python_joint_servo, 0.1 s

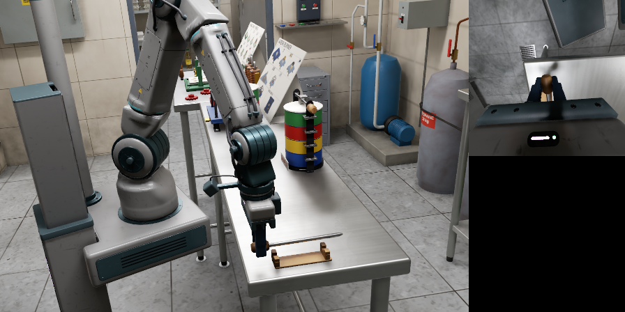R joints 41 18 -33 130 16 36 -67, 180 -346 42, 0 0 -100, 32 95 0, 20. Torso joints 524. Base. Camera -201 -1028 568, 41 83 -38, 88 -47 -7
arm.servo_j([0.719, 0.306, -0.580, 2.271, 0.282, 0.631, -1.178])
arm.gripper.move(0.020)
torso.move(0.524)
base.move(0.000, 0.000, 0.000)

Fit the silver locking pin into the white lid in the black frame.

arm.servo_j([0.603, 0.193, -0.597, 2.274, 0.165, 0.714, -1.075])
arm.gripper.move(0.000)
